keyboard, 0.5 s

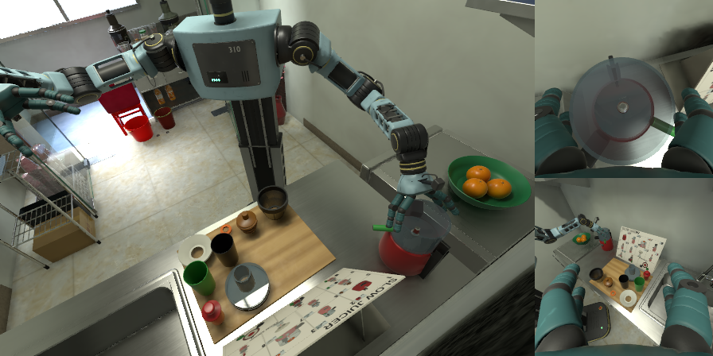R -498 269 448, 84 45 -30, -38 10 -92, 112, tips 19 -66 131, 19 66 131, -19 66 131, -19 -66 131. L 338 624 377, 15 78 -61, -97 0 -23, 112, tips 19 80 123, 19 -83 120, -19 -79 123, -19 79 123. Base. Camera 825, -9 73 67, 99 12 0

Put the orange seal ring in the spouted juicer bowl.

R> s1 L> a5 r39 w23 thumb 0 -3 2 index 0 8 5 middle 0 4 3 ring 0 -4 2
